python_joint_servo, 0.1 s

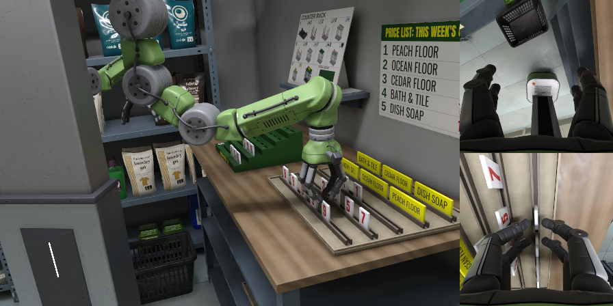R joints 93 -2 40 70 128 137 -79, 58 -625 82, -1 0 -100, -40 92 1, 17, tips 18 -16 147, 18 16 147, -18 16 147, -18 -16 146. L joints -10 34 31 40 48 -132 148, 639 102 167, 0 0 -100, 0 -100 0, 126, tips 18 74 147, 18 -74 147, -18 -74 147, -18 74 147. Torso joints 790. Base. Camera -852 -596 503, 93 20 -31, 18 -98 -9
right.servo_j([1.624, -0.032, 0.691, 1.217, 2.229, 2.397, -1.372])
right.gripper.move(0.017)
right.move_thumb(0.018, -0.016, 0.147)
right.move_index(0.018, 0.016, 0.147)
right.move_middle(-0.018, 0.016, 0.147)
right.move_ring(-0.018, -0.016, 0.146)
left.servo_j([-0.168, 0.589, 0.544, 0.694, 0.844, -2.305, 2.582])
left.gripper.move(0.126)
left.move_thumb(0.018, 0.074, 0.147)
left.move_index(0.018, -0.074, 0.147)
left.move_middle(-0.018, -0.074, 0.147)
left.move_ring(-0.018, 0.074, 0.147)
torso.move(0.790)
base.move(0.000, 0.000, 0.000)

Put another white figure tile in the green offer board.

right.servo_j([1.626, -0.025, 0.647, 1.223, 2.270, 2.340, -1.333])
right.gripper.move(0.008)
right.move_thumb(0.018, -0.011, 0.147)
right.move_index(0.018, 0.010, 0.147)
right.move_middle(-0.018, 0.010, 0.147)
right.move_ring(-0.018, -0.011, 0.146)
